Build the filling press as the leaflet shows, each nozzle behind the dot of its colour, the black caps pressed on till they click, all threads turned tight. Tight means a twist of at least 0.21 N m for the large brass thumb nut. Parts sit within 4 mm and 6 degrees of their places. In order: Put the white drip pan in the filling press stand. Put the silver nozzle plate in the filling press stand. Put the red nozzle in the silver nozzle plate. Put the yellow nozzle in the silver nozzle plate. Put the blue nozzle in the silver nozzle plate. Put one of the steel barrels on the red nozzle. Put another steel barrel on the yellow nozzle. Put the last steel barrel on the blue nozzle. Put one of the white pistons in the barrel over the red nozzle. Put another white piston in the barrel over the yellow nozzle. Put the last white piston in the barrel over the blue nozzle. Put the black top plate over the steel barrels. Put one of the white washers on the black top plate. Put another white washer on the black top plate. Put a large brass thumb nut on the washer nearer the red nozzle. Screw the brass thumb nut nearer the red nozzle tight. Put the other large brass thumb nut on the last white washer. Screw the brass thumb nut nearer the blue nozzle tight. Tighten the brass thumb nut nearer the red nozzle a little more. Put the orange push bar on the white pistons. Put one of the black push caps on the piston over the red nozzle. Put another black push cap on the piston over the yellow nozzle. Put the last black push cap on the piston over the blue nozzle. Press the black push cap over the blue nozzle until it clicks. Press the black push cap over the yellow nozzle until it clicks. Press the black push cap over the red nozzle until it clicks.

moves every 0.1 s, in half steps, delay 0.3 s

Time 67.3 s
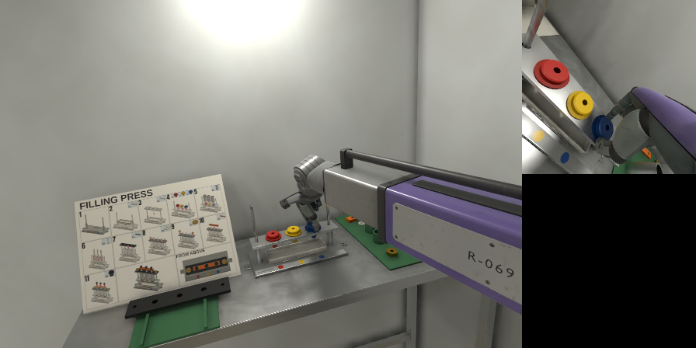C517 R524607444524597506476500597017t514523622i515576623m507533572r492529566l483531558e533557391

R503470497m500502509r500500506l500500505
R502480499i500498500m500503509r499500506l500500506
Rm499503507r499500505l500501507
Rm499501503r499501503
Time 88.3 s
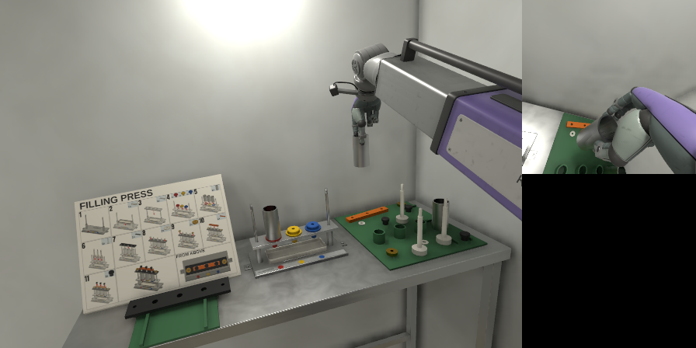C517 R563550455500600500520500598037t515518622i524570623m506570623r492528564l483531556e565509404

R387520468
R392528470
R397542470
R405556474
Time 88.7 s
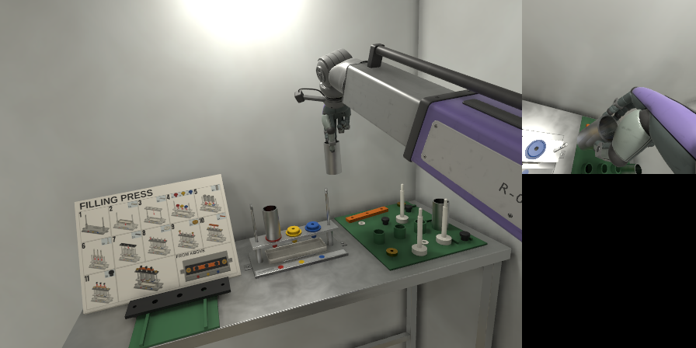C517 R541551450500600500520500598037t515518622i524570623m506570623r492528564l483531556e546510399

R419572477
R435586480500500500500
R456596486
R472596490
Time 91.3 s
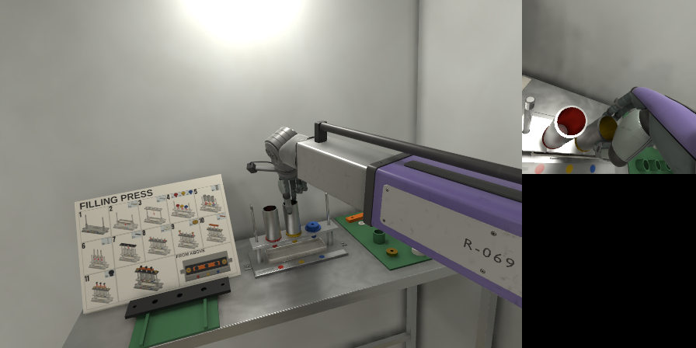C517 R510589442500600500520500598037t515518622i524570623m506570623r492528564l483531556e520542392

R502500499t500506499i500497499m500497499
Rt500499500i500501500m500501500r500500501
Rr500500499
Rt501499500i500501500m500501500r500500499
Ri500501500r500500499
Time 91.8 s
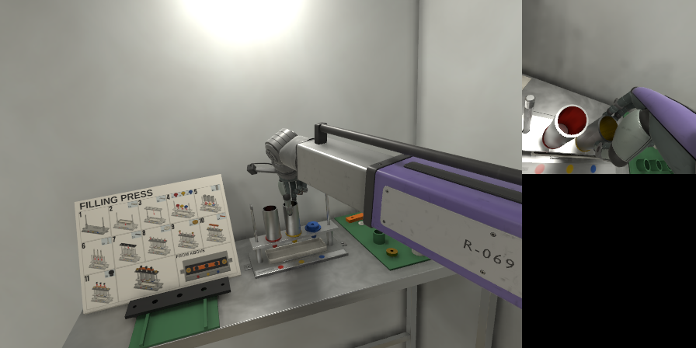C517 R509589442500600500520500598038t515518622i524571623m506571623r492528564l483531556e520542392

R504496499t500497500i500503500m500503500
R504492499t500494500i500508500m500509500r500500503l500499504
R503476497t500492500i500511500m500512500r499501506l500500505
R507460499t500495500l499501509
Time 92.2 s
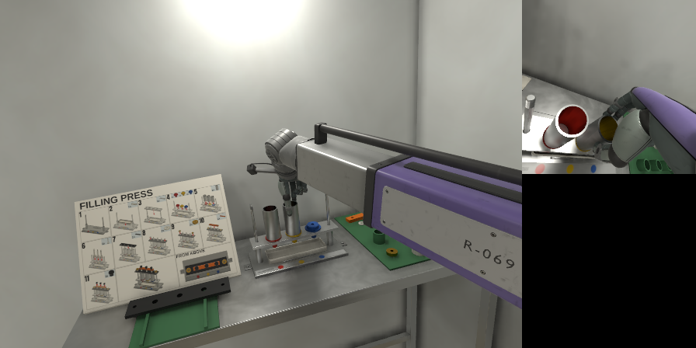C517 R509590442500600500520500598041t515516622i524572623m506572623r493528564l483531556e520542392

R534454502t500499500i500506500r499502509l500501506
R568462505l500500506
R596484507r500502506l500500505
R611504509l500501505
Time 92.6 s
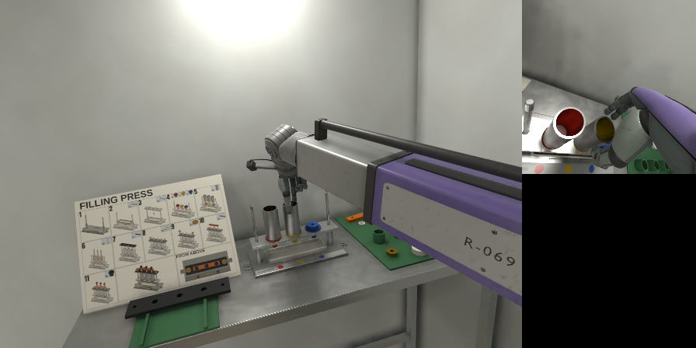C517 R510585442500600500520500598060t515509622i524583623m506584623r492529570l482531563e522537392

R620514510
R621518508l500501503
R623518510
R623520510
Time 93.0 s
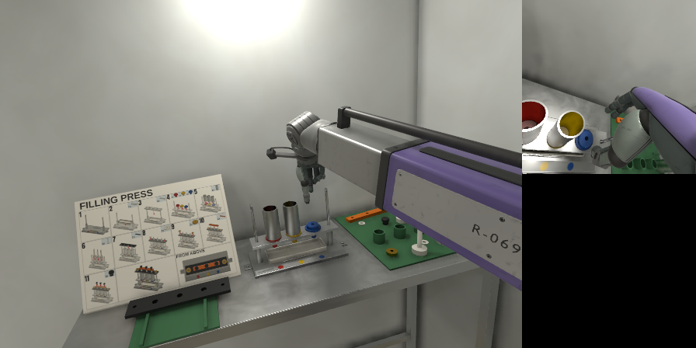C517 R528583443500600500520500598060t515510622i524585623m506585623r492531578l482531569e539537393

R620518510
R620518510
R620518510
R620518510
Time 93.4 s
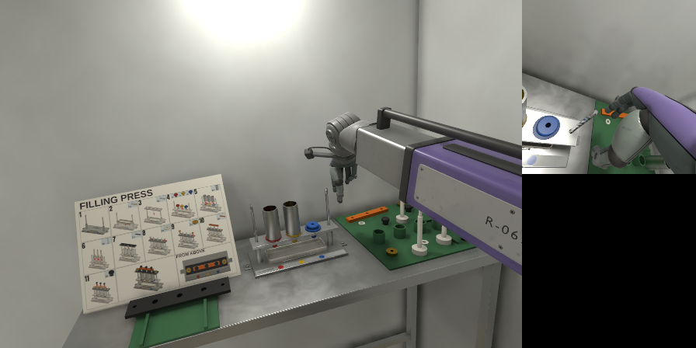C517 R552587446500600500520500598060t515510622i524585623m506585623r492531578l482532570e558540393

R619518508
R621518508
R620518510
R620518510
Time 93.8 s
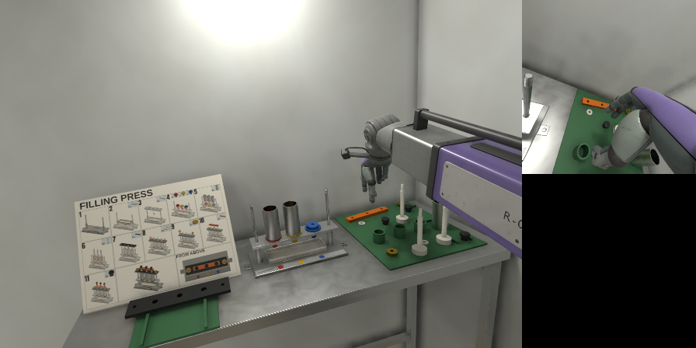C517 R572590447500600500520500598060t515510622i524585623m506585623r492531578l482532570e572543395

R620518510
R619518508
R616518508
R606516509
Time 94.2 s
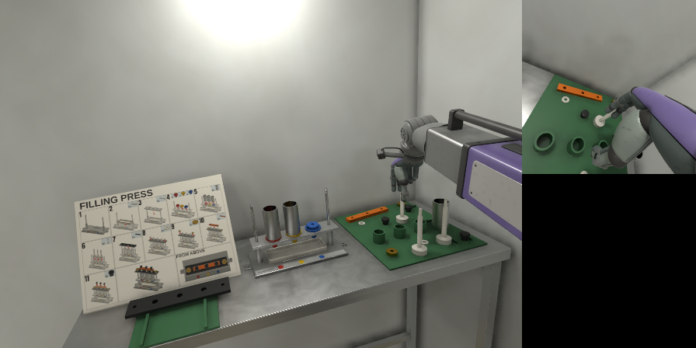C517 R598594450500600500520500598060t515510622i524585623m506585623r492531578l482532570e596547397

R583512507
R556508504
R530504501
hold
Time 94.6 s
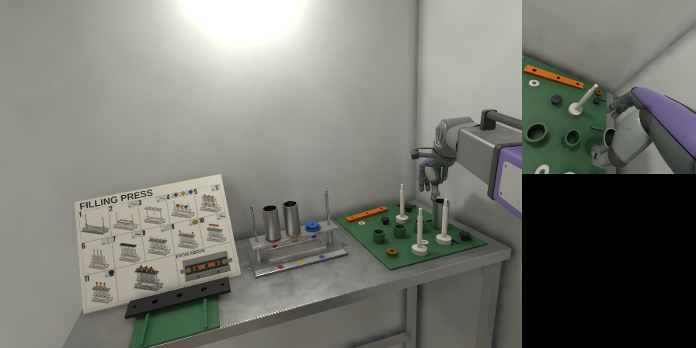C517 R619598452500600500520500598060t515510622i524585623m506585623r492531578l482532570e613550399

hold
hold
hold
hold
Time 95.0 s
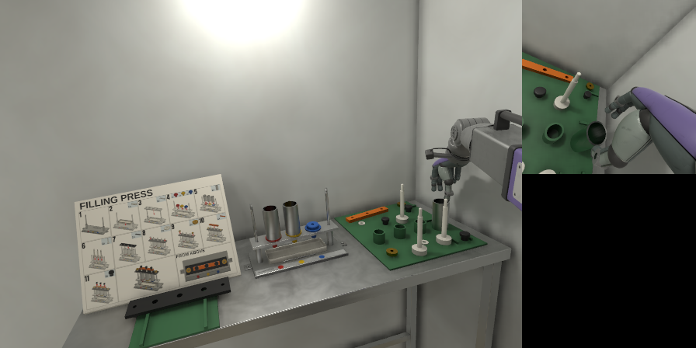C517 R625599452500600500520500598060t515510622i524585623m506585623r492531578l482532570e617550400

R499498498
R496500498
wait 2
R502498499
hold
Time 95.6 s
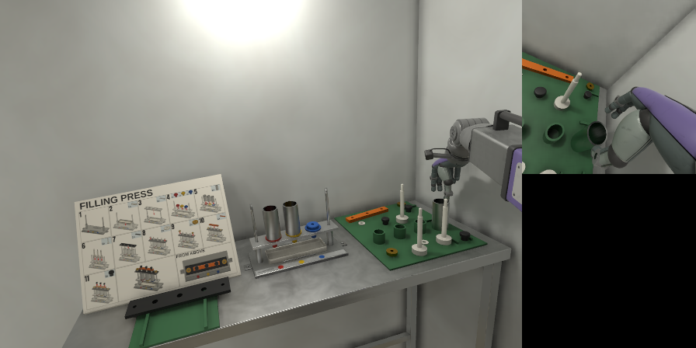C517 R624599452500600500520500598060t515510622i524585623m506585623r492531578l482532570e616550400

R502500499
R500512497
R500528497
R500538497
R500538500
R500530500
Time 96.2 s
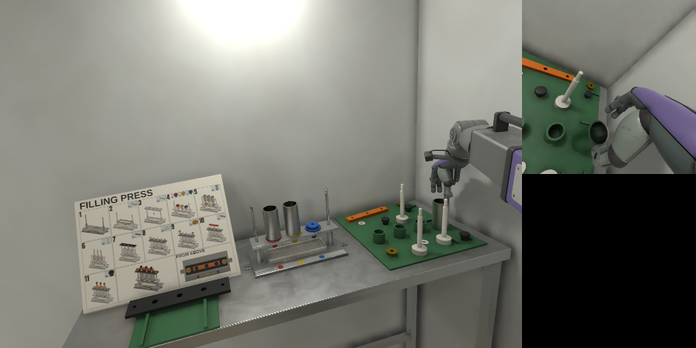C517 R624602452500600500520500598060t515510622i524585623m506585623r492531578l482532570e616553400

R500516500
R500508497
hold
hold
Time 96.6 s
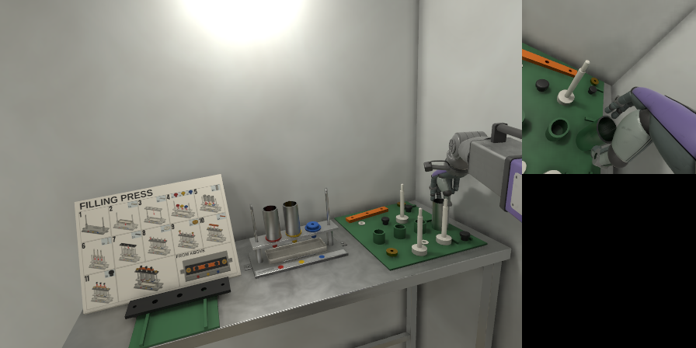C517 R624608452500600500520500598060t515510622i524585623m506585623r492531578l482532570e616557400

hold
Rt500502500i500497500m500498500
Rt500505500i500494500m500495500
hold
Ri500494500m500495500
Ri500494500m500495500
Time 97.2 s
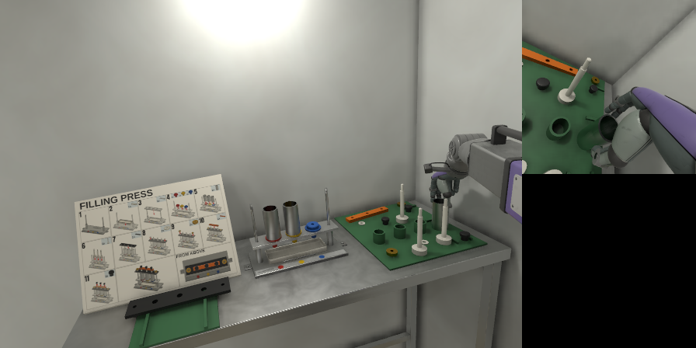C517 R624608452500600500520500598058t515511622i524584623m506584623r492531578l482532570e616558400

Rt500501500m500495500
Rt500502500i500495500m500495500
Rt500503500i500495500m500495500
Rt499504500m500495500
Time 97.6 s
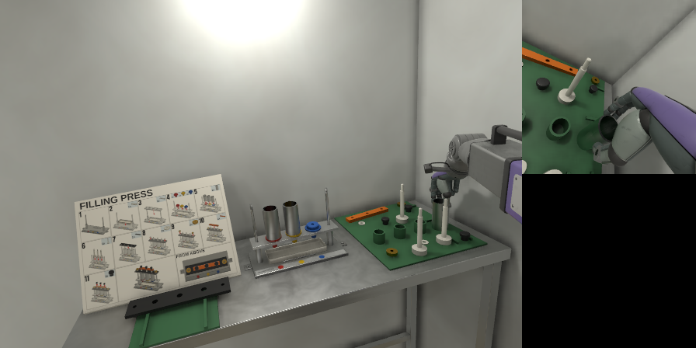C517 R624608452500600500520500598047t515515622i524576623m506577623r492531578l482532570e616558400

Rt499504500i499500500m500495500
Rt500502500i499499500m500499500
Rt501510498i499495500m500496499r500499498l500500499
Rt502518495i499490498m500492497r500499496l501499497
Rt501517496l502499496
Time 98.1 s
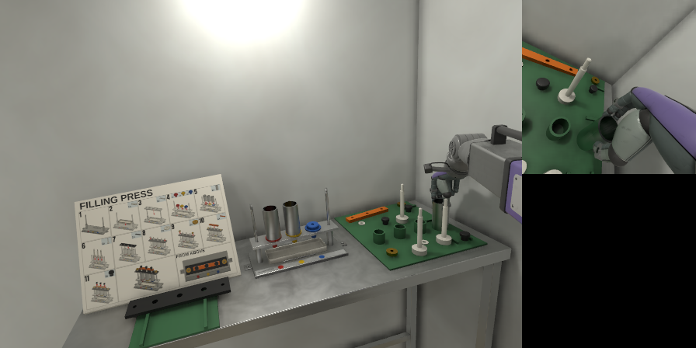C517 R624608452500600500520500598040t515517623i524573623m506572623r492531578l482532570e616558400

Rt501518496i499489498m500490497r500499496l502500496
Rr500499496l502500496
R502494499t501519496r500499496l501499496
R502478499i499489498m500490497r500499496l501499496
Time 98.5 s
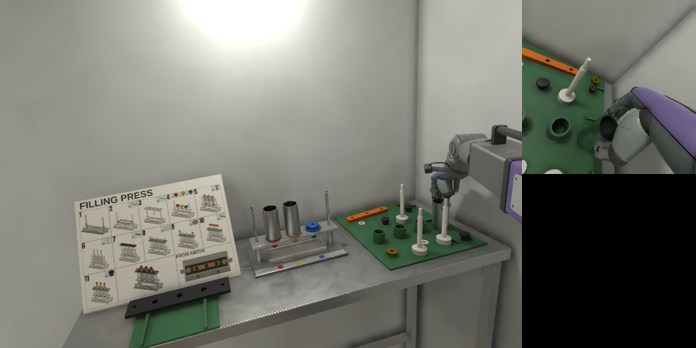C517 R624609452500600500520500598038t515518622i524571623m506571623r492531575l483531567e616558400

R499456498500498500500t501520495r500499496l501499496
R496426498t501521495r500499496
R490400498t502522494i498488498m500489497r500499496l500500498
R480384496500498500500t502524493m500488496r500499496l500500498
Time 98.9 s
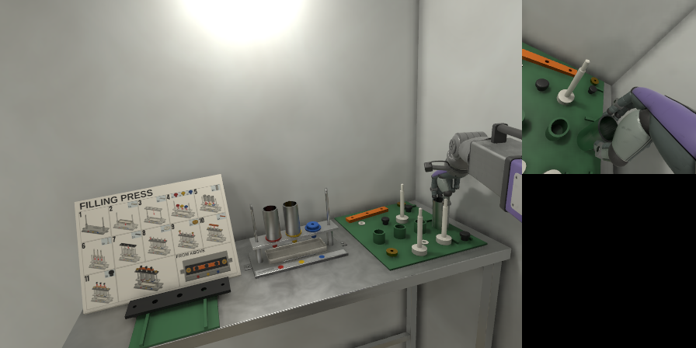C517 R624605452500600500520500598038t515518622i524571623m506571623r492529571l484530561e616555400

R469382495500496500500t502525493i498487498r500499496
R458384494500494500500r500500496l500501499
R448390495500494500500m499487496l500501499
R437398494500492500500
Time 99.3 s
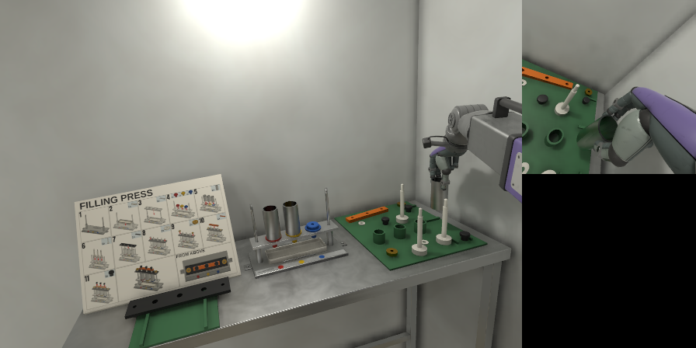C517 R621588452500600500518500598037t515519622i524571623m507571623r492528567l483530559e615543400

R425404493500490500500
R416412491501488502500m500488496r499501498
R410422491500488503500
R404430491498488501500
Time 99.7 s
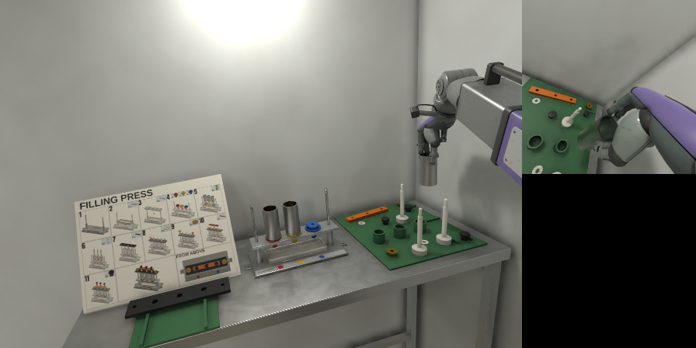C517 R609565451501600500513500599037t515518622i524571623m506570623r492528565l483531557e605522399

R399434490500488500500
R394442488500486500500
R392446488501486502500
R390454490500486503500
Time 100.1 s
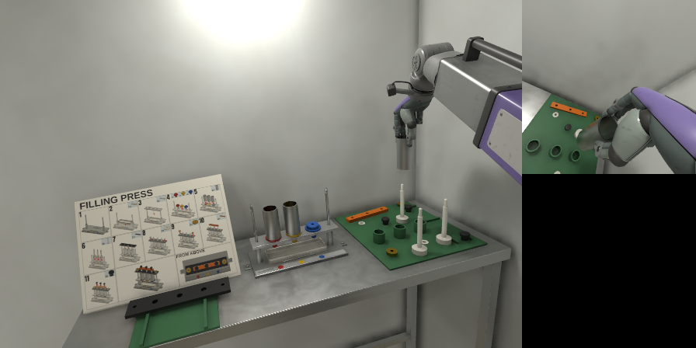C517 R590552450501600500505500600037t515518622i524571623m506570623r492529564l483531557e591510398

R389458491500486503500
R386468491498484501500
R383476488500484500500
R383492488500484500500
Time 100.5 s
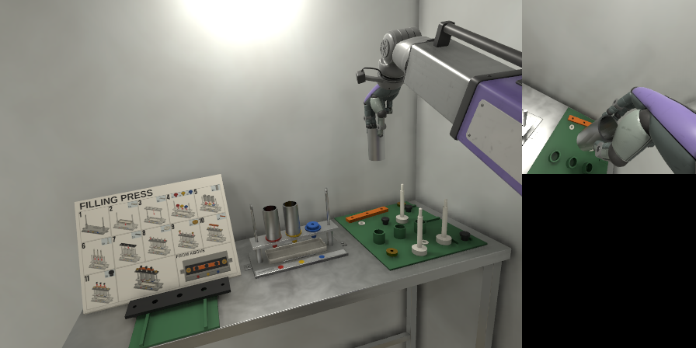C517 R569543448500600500496500600037t515518622i524571623m506570623r492529564l483531557e575503397

R385510489501486502500
R393536490500486503500
R404558491500488503500
R423580490500490500500
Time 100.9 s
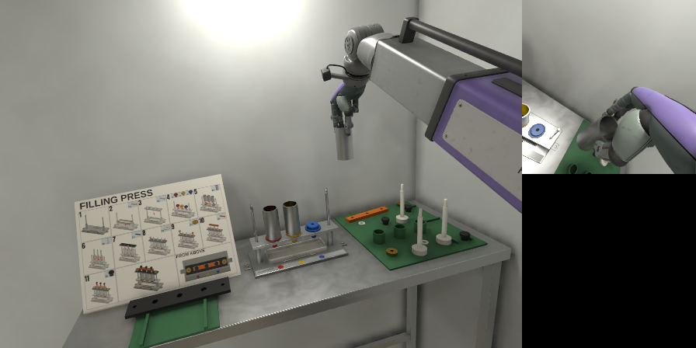C517 R549540446501600500487500599037t515518622i524571623m506570623r492529564l483531557e562500397

R439594494500492500500
R458606494501494502500
R469610495500496503500
R483610496
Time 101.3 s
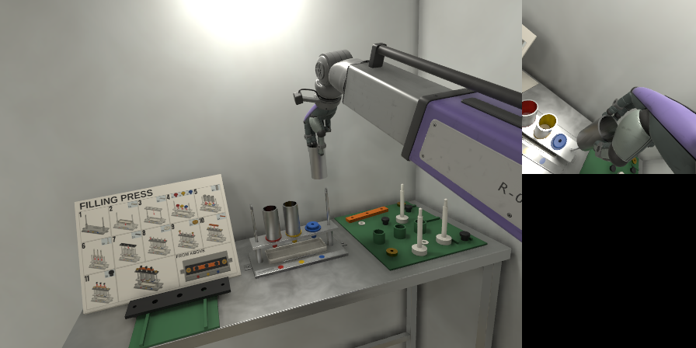C517 R529556445501600500479500598037t515518622i524571623m506570623r492529564l483531557e546513396

R492604497500498500500
R497580497
R500552497
R502524499
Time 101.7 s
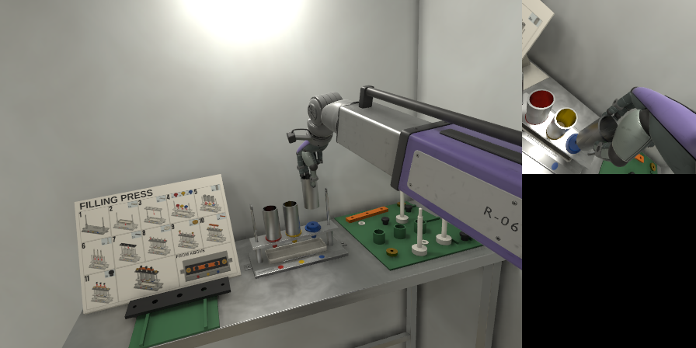C517 R524577445500600500477500597037t515518622i524571623m506570623r492529564l483531557e543532395

hold
R503498497
hold
hold
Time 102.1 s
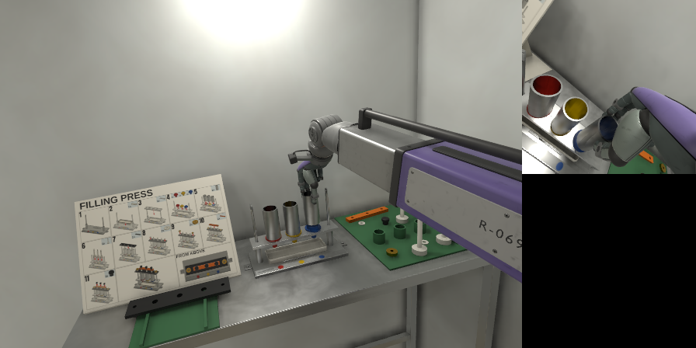C517 R524585445500600500476500597037t515518622i524571623m506570623r492529564l483531557e543538395

hold
hold
R504494499
Rt503525493
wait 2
R502502499
R500508500
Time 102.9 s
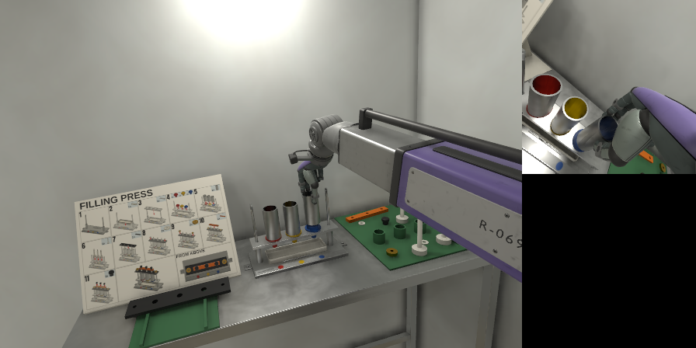C517 R524585445500600500476500597037t516518622i524571623m506570623r492529564l483531557e543538395

R500512500
R502510499
R503510497
R503508497
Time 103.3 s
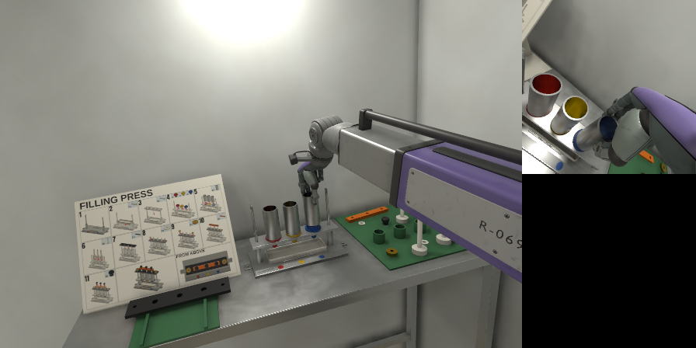C517 R524586445500600500476500597037t516518622i524571623m506570623r492529564l483531557e543540395

R502506499
R502500499
hold
hold
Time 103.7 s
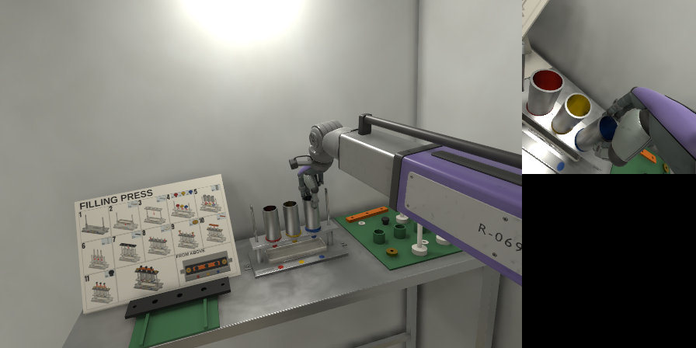C517 R524588445500600500476500597037t516518622i524571623m506570623r492529564l483531557e543541395

R503498497t501513498i499493499m500494498r500500499
R503500497t500501500i500501500m500501500r500500501
Rt500499500r499500500
Ri500501500m500501500r500500499
Rt500499500i500501500m500501500r500500499
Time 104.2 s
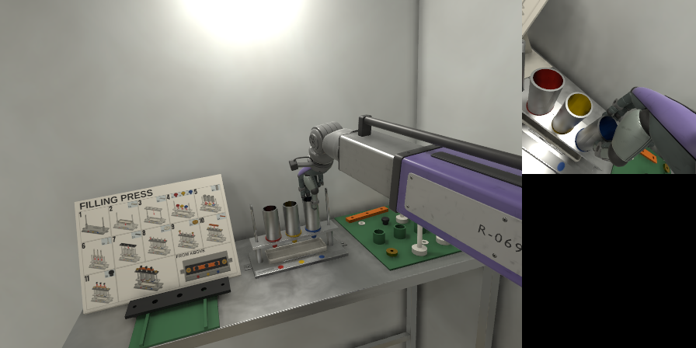C517 R524589445500600500476500597039t516517622i524571623m506571623r492529565l483531557e543542395

hold
R502496499t500496500i500505500m500505500r500500501l500500501
R502492499t500494500i500510500m500509500r500500503l500500502
R502478499t499494500i500510500m500510500r500499506l500500509
R502464499t499497499r499502509l500500506
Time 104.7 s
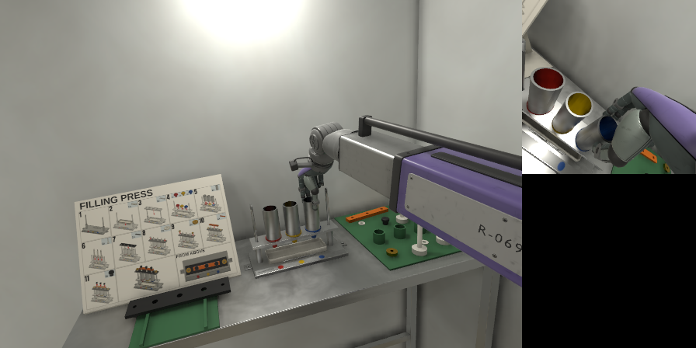C517 R524589445500600500476500597043t516516622i524573623m506573623r492529565l483531557e543542395

R502456499t499500499i499502499l500501509
R502460499t500502500r499502505
R503474497r500501503l500501505
Rr500501502
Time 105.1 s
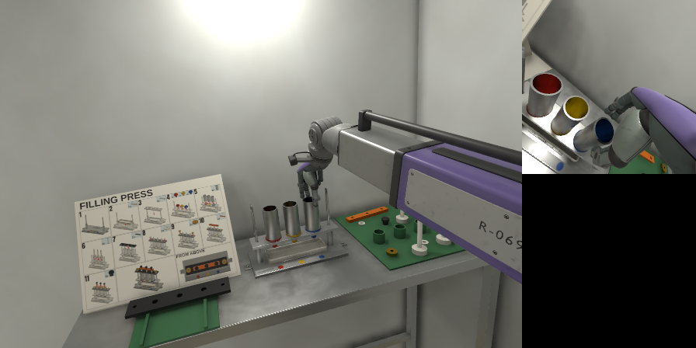C517 R524584445500600500476500597058t515510622i524583623m506583623r491530574l482531564e543537395

Rl500501502
Rr500500501l500501502
Rl500501502
Rt500499500i500501501m500499499
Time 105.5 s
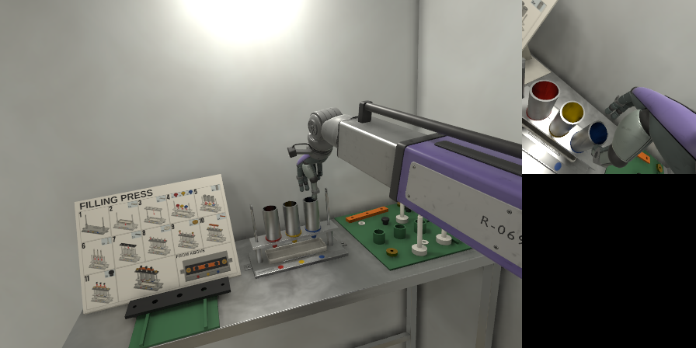C517 R524581445500600500476500597056t515512622i523583623m506583623r491531578l482532569e543535395

Rt500495501i499506500m499489497
Rt500487501i496513498m499476490
Rt500482500i494517496m499464479
Rt500483499i494514496m500466473
hold
Rm501489484
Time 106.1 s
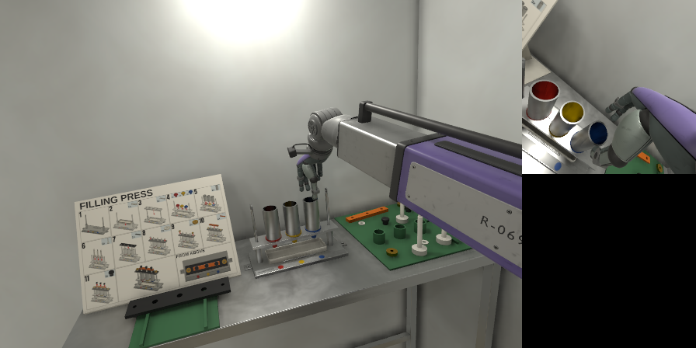C517 R524581445500600500476500597060t515504623i521592622m505567618r491531579l482532570e543535395

Rm501495490
Ri499501500
R513498497t500503500i499497501
R532500494500504500500t500507500i499494502
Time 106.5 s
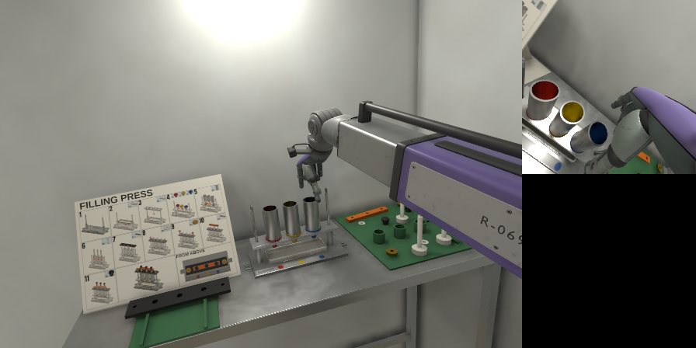C517 R524581445500600500476500597065t515491622i516603619m505539593r491531579l482532570e543535395

R560502490500508500500t500510500i500491503
R590504488500512500500t500511500i500490503
R613506484500516500500t500511500i500489502
R622508481500518500500t500511500i500489502
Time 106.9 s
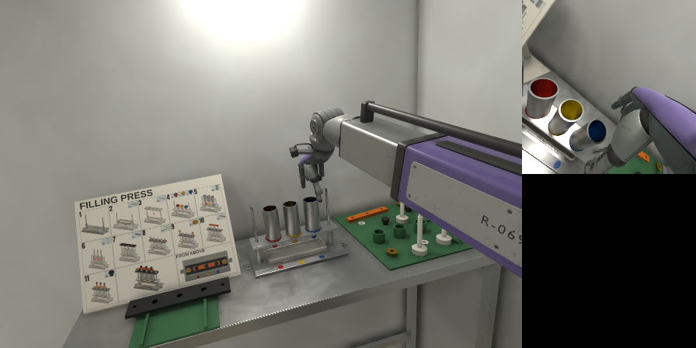C517 R526581444500600500477500597060t515493622i515600620m506536587r491531579l482532570e544535394

R626508480500518500500t500510500i500489501
R625508482500516500500t500508500i500491501
R625508482500516500500t500506500i500491500
R625508482500518500500t500505500i500490500
